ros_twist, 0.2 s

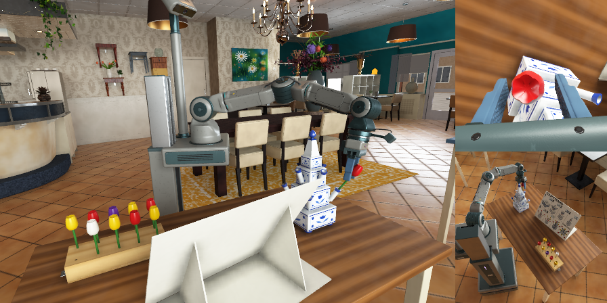R 572 -419 188, -19 -8 -98, -60 -78 18, 54. Base. Camera 184 -1215 487, -2 97 -24, 100 1 -4

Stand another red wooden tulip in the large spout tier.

twist: {linear: {x: -0.088, y: 0.001, z: 0.149}, angular: {x: -0.06, y: -0.08, z: -0.21}}
gripper: {position: 0.054}
cmd_vel: {linear: {x: 0.000, y: 0.000}, angular: {z: 0.00}}
